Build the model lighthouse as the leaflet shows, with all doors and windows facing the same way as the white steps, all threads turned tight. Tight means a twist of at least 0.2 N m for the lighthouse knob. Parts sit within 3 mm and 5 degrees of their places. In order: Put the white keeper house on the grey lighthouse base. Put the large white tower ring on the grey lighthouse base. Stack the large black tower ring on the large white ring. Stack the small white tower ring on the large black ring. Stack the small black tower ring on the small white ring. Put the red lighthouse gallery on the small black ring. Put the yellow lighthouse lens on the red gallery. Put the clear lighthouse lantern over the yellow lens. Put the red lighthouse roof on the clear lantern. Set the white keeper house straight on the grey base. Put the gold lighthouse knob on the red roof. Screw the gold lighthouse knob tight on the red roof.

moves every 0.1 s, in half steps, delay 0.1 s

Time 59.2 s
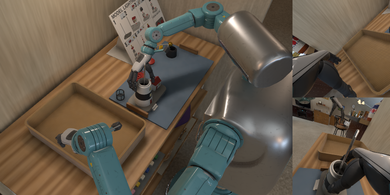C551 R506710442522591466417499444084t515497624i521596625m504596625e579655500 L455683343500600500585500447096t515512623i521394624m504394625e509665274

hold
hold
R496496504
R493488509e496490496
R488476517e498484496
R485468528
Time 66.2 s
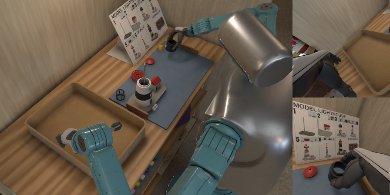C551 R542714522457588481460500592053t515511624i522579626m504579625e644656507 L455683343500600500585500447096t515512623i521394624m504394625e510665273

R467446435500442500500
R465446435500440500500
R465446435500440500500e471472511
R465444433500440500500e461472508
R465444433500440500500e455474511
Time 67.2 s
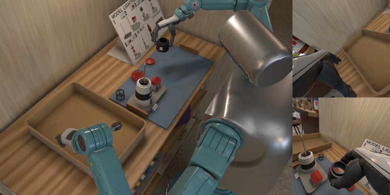C551 R525685486496589454400500509053t515511624i522579626m504579625e621645510 L455683343500600500585500447096t515512623i521394624m504394625e510665273

R465446431498440500500
R465446429500440500500e400474484
R465446429500442500500
R464446427500442500500
R464452427500442500500
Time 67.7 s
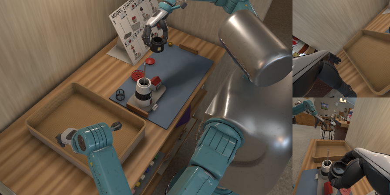C551 R518672470518588457408500462053t515511624i522579626m504579625e601640507 L455682343500600500585500447096t515512623i521394624m504394625e510664273

R462458425500442500500
R462470422500442500500
R464484421500444500500
R469508431500454500500
R476532444500464500500
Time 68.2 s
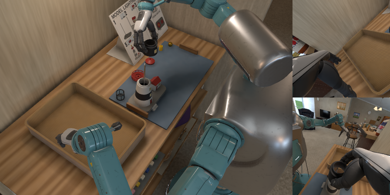C551 R508663449538588473443500418053t515511624i522579626m504579625e568639488 L455683343500600500585500447096t515512623i521394624m504394625e510664273

R484558465500476500500
R492574483500488500500
R497586494
R500590500
R500584500
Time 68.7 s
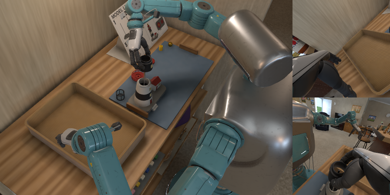C551 R506678442542588479456500410053t515511624i522579626m504579625e562647484 L455683343500600500585500447096t515512623i521394624m504394625e510664273

R498572500e503532508
R500552500e503518506
R500532502
R500514502
hold
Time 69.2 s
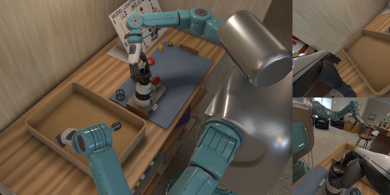C551 R506695442542588479456500410053t515511624i522579626m504579625e563655486 L455683343500600500585500447096t515512623i521394624m504394625e510665273

hold
hold
R500502498
R500506498500500498500
R498512498
R498516498500502498500
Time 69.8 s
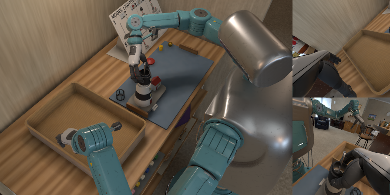C551 R505696442542588479456500410053t515511624i522579626m504579625e563655486 L455683343500600500585500447096t515512623i521394624m504394625e510665273

R498516498
R500514498
R500510500
R500508500
hold
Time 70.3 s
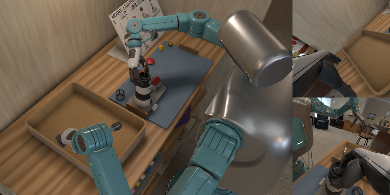C551 R505700442543588479455500411053t515511624i522579626m504579625e562658486 L455683343500600500585500447096t515512623i521394624m504394625e510665273

Rt502517498i498489498
hold
hold
hold
hold
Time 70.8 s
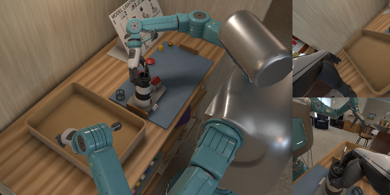C551 R505700442543588479455500411053t516511624i520579625m504579625e562658486 L455683343500600500585500447096t515512623i521394624m504394625e510665273

Rt500509499i500495499m500497499
Rt499500500i501500500m500500501
Rt500499500i500501500m500501500
Rt500499500i500502500m500502500
Rt500498500i499502500m500502500
Rt500498500i500503500m500503500
Rt500493500i500508500m500508500
Rt499495500
Rt499497500
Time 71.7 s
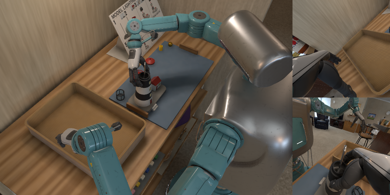C551 R505700442543588479455500411069t516504624i520587625m504588626e562658486 L455683343500600500585500447096t515512623i521394624m504394625e510665273

Rt499500500
R498498502t500496500i501505500m500505500
R494492503t500495500i501507500m500506500
R485484508
R473474513m500503500
R468470519
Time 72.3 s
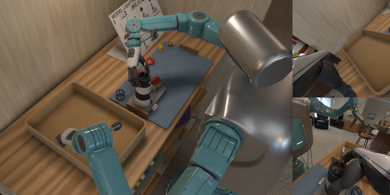C551 R503698443543588479455500411081t515499624i521595625m504595626e560657482 L455683343500600500585500447096t515512623i521394624m504394625e510665273

R469474527502504504500
R476492541505508510500t500497500i500503500m500503500
R488516556507514513500
R499538566512520519500e546504560
R506556574514524523500e566508574
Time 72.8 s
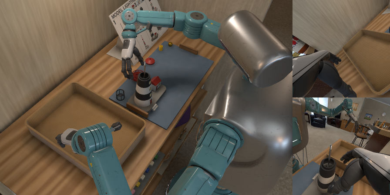C551 R497697453535591479449500414088t515496624i522598625m504598626e562656485 L455683343500600500585500447096t515512623i521394624m504394625e510665273

R510564577517526524500
R512566579518526522500
R512566575518526522500
R509566569520524522500
R510564559518522518500
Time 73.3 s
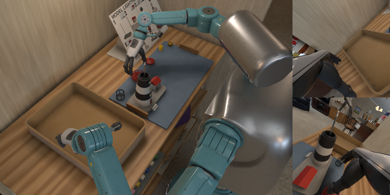C551 R498714474512599489430500428088t515495624i521599625m504598626e579660500 L455683343500600500585500447096t515512623i521394624m504394625e510665273

R507556546516518514500
R505544532513514511500e530506515
R504530518509510507500e515500509
R501516508
hold
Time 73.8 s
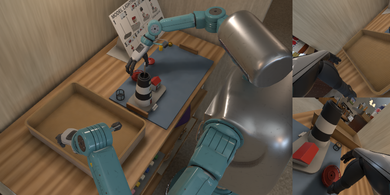C551 R499725483501600500421500438088t515495624i522599625m504598626e586663503 L455682343500600500585500447096t515512623i521394624m504394625e510665273

hold
R500500500
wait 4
R500500502
hold
hold
hold
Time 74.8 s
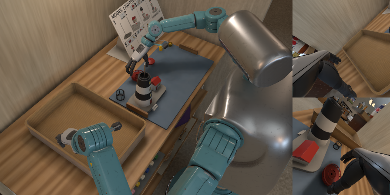C551 R499726484500600500421500438088t515495624i522599625m504598626e586663503 L455683343500600500585500447096t515512623i521394624m504394625e510665273

R500508500
R500516500
R500526498
R498534498
R500538498
R500536500502500502500
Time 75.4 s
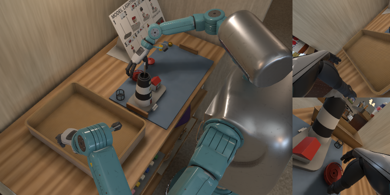C551 R499732483501600500421500438088t515495624i522599625m504598626e585667502 L455683343500600500585500447096t515512623i521394624m504394625e510665273

R500526500
R500516500
R500508500
hold
hold
